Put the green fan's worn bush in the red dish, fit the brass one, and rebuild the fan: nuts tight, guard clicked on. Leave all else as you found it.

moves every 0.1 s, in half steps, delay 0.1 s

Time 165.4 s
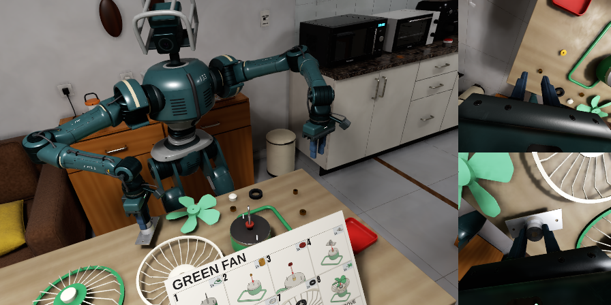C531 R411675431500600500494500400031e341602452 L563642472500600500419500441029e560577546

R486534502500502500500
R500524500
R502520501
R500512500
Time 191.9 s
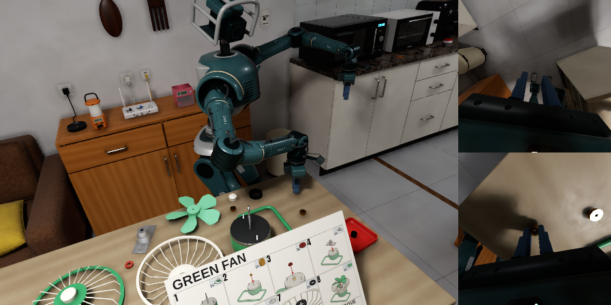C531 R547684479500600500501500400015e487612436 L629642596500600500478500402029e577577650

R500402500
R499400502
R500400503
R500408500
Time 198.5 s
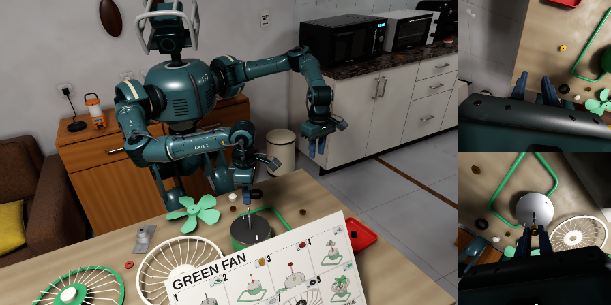C531 R500643419500600500482500402015e427602434 L563642472500600500412500453029e562578547

hold
hold
hold
R500506500
R500516500
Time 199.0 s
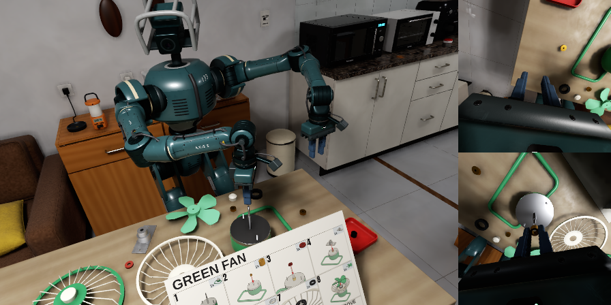C531 R500643419500600500482500402015e428602434 L563642473500600500412500453029e562578547

R500530500
R500538500
R500544500
R500544500
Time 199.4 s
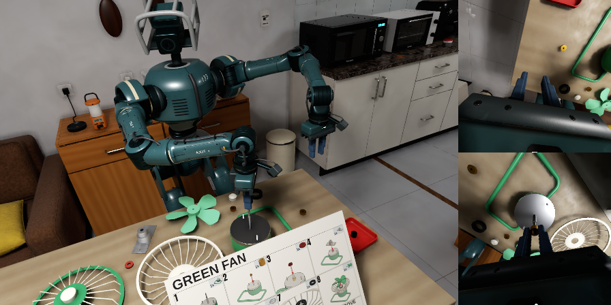C531 R500649419500600500482500402015e427605434 L563642473500600500412500453029e562578547

R498534499
R498522499
R500512500
hold
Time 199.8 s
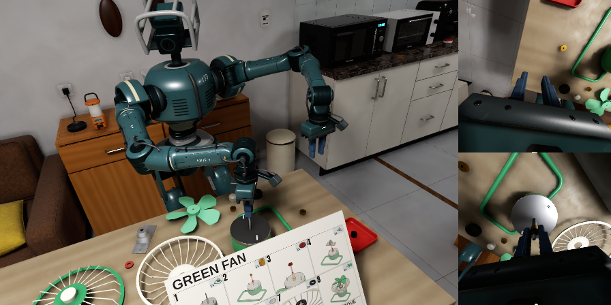C531 R500655419500600500482500402015e427609435 L563642473500600500412500453029e562578547

hold
R500506500
R500502500 L501500498
R500502503
R502502504
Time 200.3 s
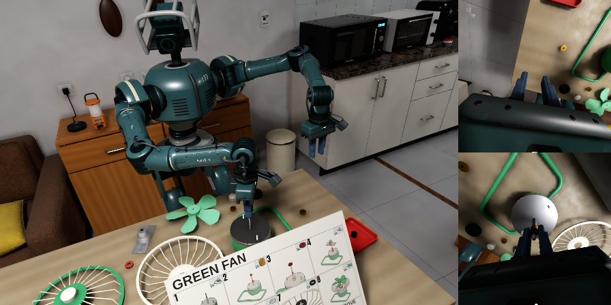C531 R500655419500600500482500402015e427609435 L563642473500600500412500453029e562578547

R502504501
R500504500
R500504500
hold
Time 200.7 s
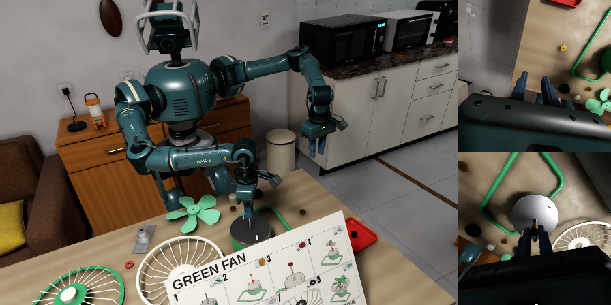C531 R500656419500600500482500402015e427609435 L563642473500600500412500453029e562578547

hold
hold
R500520500
R498542499
R498552499
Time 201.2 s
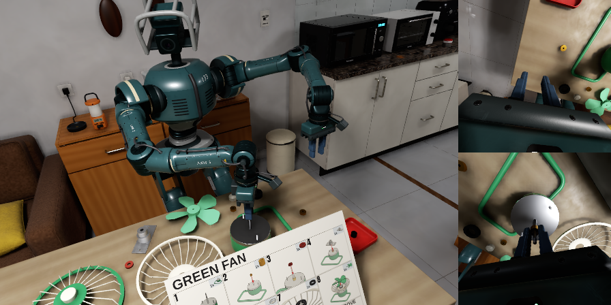C531 R500659419500600500482500402015e427610435 L563642473500600500412500453029e562578547

R500548500e500514503
R500534500
R500520500500500500512
R500510500
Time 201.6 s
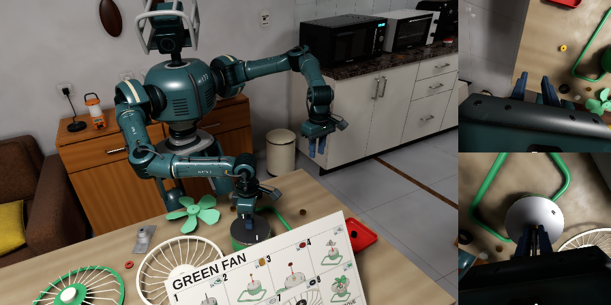C531 R500668419500600500482500402016e427613436 L563642473500600500412500453029e562577547

hold
hold
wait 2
R500470500 L484536478500484500500
R500440500 L470574454500468500500
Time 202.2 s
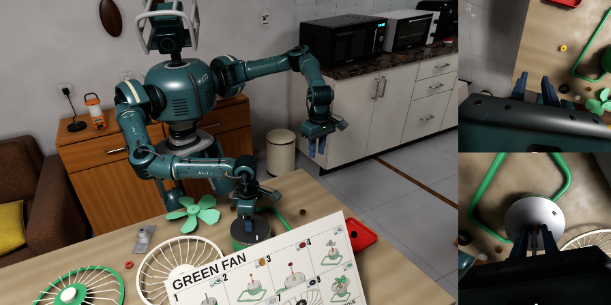C531 R500669419500600500482500402027e427614436 L563642472500600500413500451029e562577547

R501428498 L465590444500462500500
R500428500 L466586443500462500500
R500426500 L466584446498462499500
R493434499 L466584446498462499500
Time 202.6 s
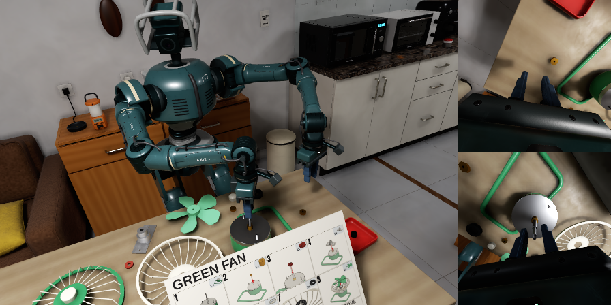C531 R500653419500600500482500402027e427608435 L555661460500600501430500429029e557586534

R458460495 L465586444498462499500
R419490487500500500503 L467580449500466500500
R398510484e399508474 L479548468500478500500
R397516486 L493516489
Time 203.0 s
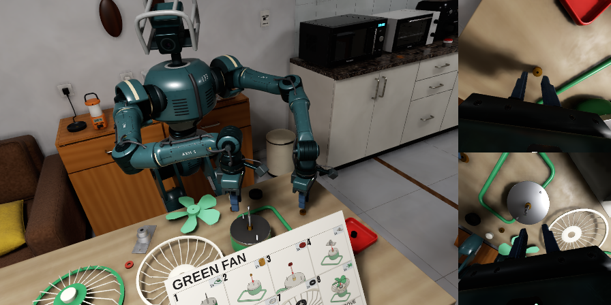C531 R486647417500600500482500402030e413606430 L548679449500600501452501413029e547599519

R400518488
R401522486
R401524484500502500500
R400524485499502502503
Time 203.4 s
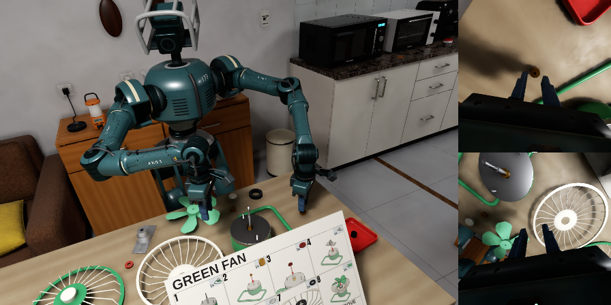C531 R464651414501600500481500402030e391608429 L548680449500600500452500412029e547599519

R400524485 L500498500
R400524485
R400524485
R401526486
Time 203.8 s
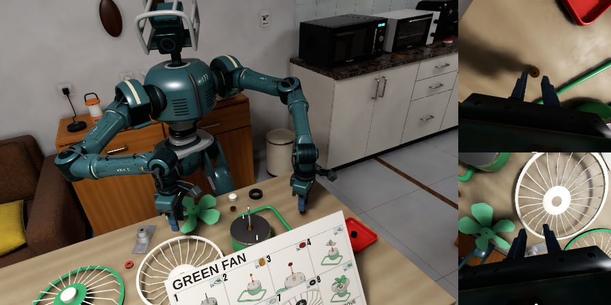C531 R445656411500600499481499402033e376609433 L548679449500600500452500412029e547599519

R401528486
R401528486
R403528485
R403530485500500500503
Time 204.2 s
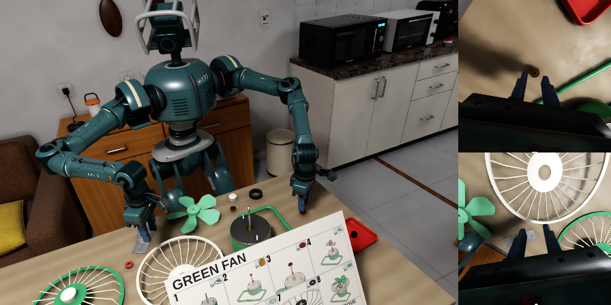C531 R421663407500600500481500402033e354606443 L548679449500600500452500412029e547599519

R404536486
R413542488
R448550492
R482554496
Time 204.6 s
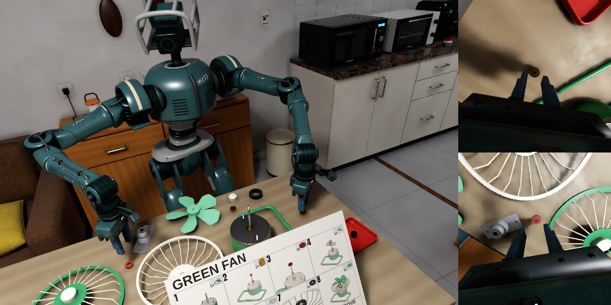C531 R404670405501600500481500402036e345603449 L548679449500600500452500412029e547599519

R500556500
R500552500
R500534500
hold
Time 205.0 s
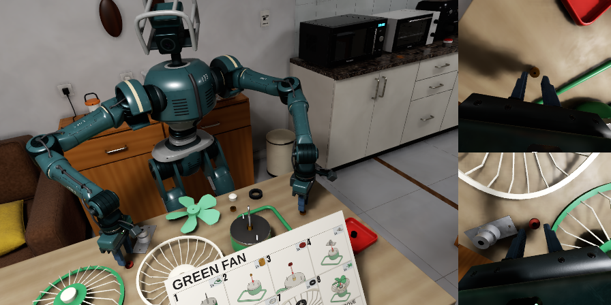C531 R404682405500600500481500402036e346606449 L548679449500600500452500412029e547599519

hold
hold
hold
R500516500
R503532500
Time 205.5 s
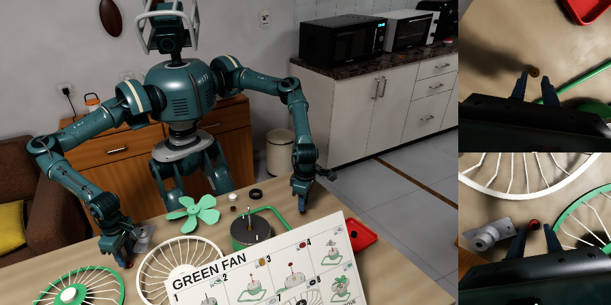C531 R404683405501600500481500402036e346606449 L548679449500600500452500412029e547599519

R502534501
R500524500
hold
R500504500
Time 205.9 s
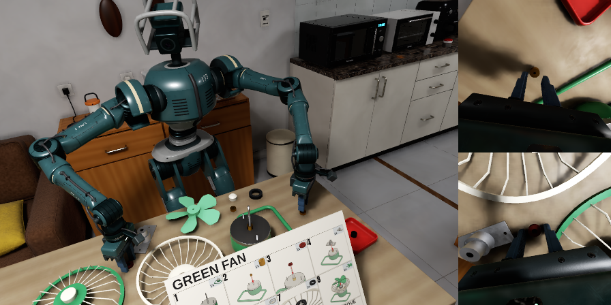C531 R404689405500600500481500402036e347608448 L548679449500600500452500412029e547599519

R500500500500500500463
R500500500e502494497
hold
hold
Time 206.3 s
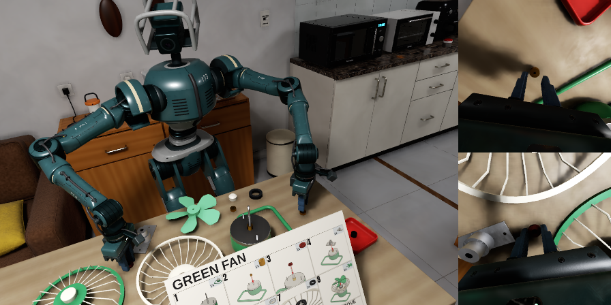C531 R404689405500600500481500402024e348607448 L548679449500600500452500412029e547599519

hold
hold
R500490500
R502474501
R503442500
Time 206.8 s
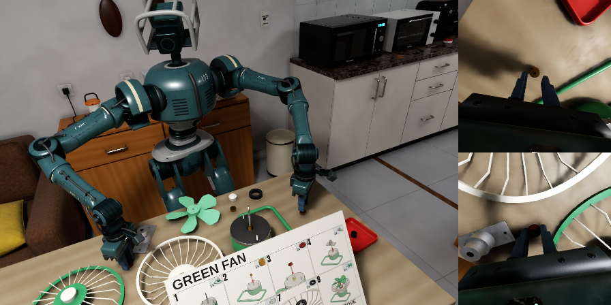C531 R404687405500600500481500402024e347607448 L548679449500600500452500412029e547599519

R510414500
R541418506
R573438511
R591452513
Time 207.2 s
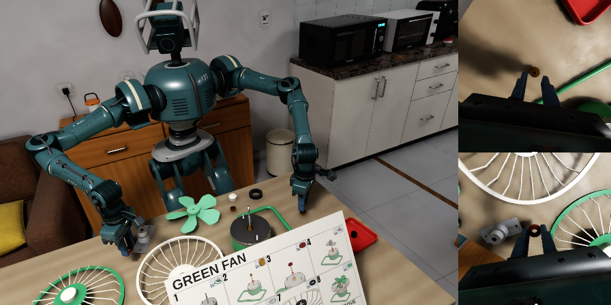C531 R410671406500600500481500402024e347604448 L548679449500600500452500412029e547599519

R596460514
R597464515e569512457
R597466515
R599466514
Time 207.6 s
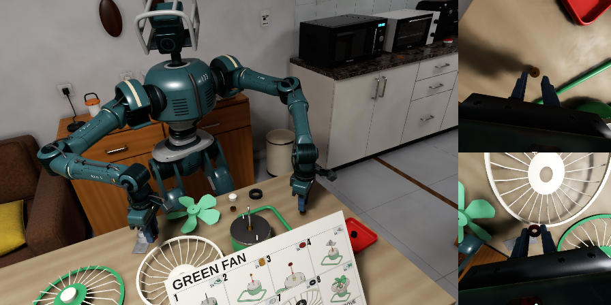C531 R433661409500600500481500402024e363608437 L548679449500600500452500412029e547599519

R599468514
R600470515
R600470515
R599470514
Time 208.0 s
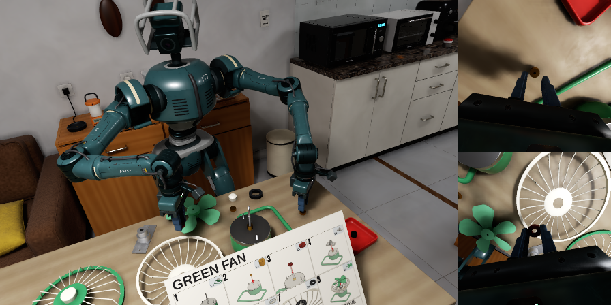C531 R452655412500600500481500402024e377610432 L548679449500600500452500412029e547599519

R599472514e592488486
R600474515
R600474515501498498500
R600476515
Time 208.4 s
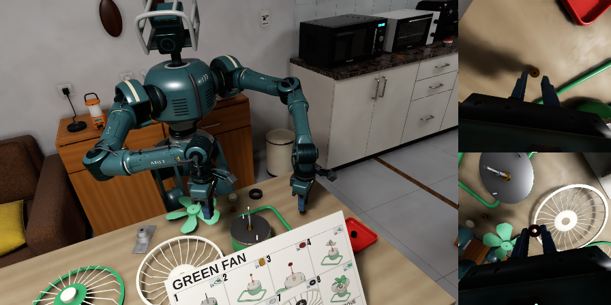C531 R476649416500600500481500402024e404607429 L548679449500600500452500412029e547599519

R600478515
R600486515
R593492514
R557496509
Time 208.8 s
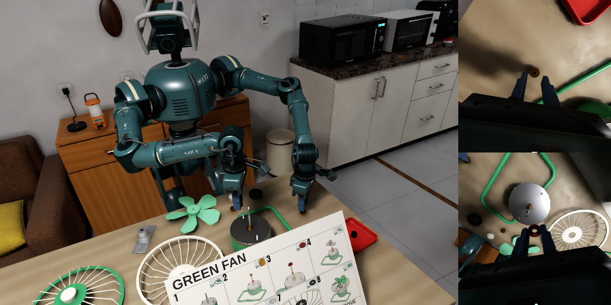C531 R495645419500600501482500402023e420605432 L548679449500600500452500412029e547599519

R519498502
hold
R498502499
hold
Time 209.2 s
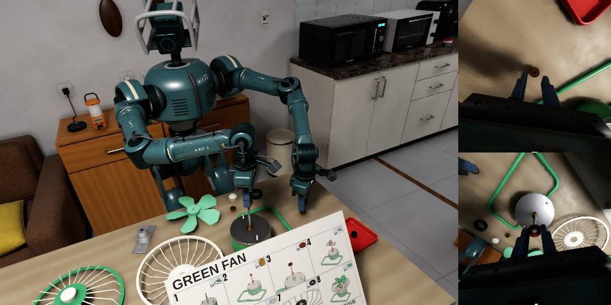C531 R500645419500600500482500402023e427604434 L548679449500600500452500412029e547599519

hold
R500508500
R498516499
R498530499
